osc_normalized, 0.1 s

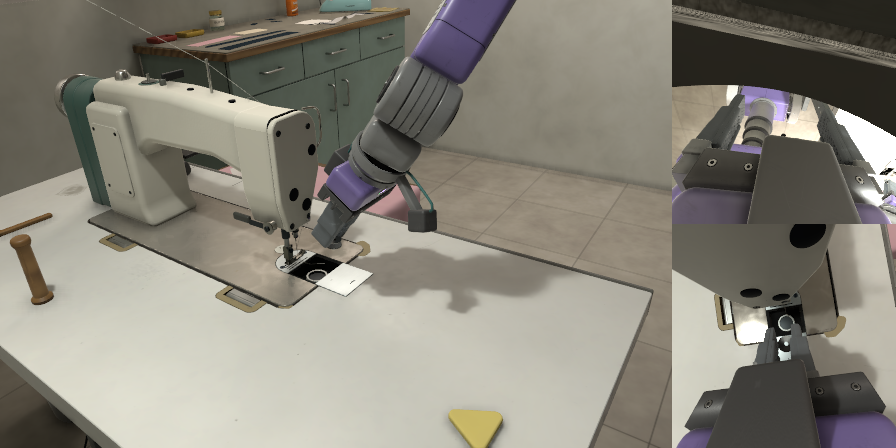R 8 -646 72, 0 -57 -82, -100 0 0, 19. L 423 -76 254, 0 0 -100, 0 -100 0, 94. Camera 479 -249 403, -68 -56 -46, -61 79 -6

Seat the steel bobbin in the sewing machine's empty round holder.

[-0.005, -0.051, -0.050, 0.000, 0.000, 0.000, 0.68, 0.000, 0.000, 0.000, 0.000, 0.000, 0.000, -1.00]
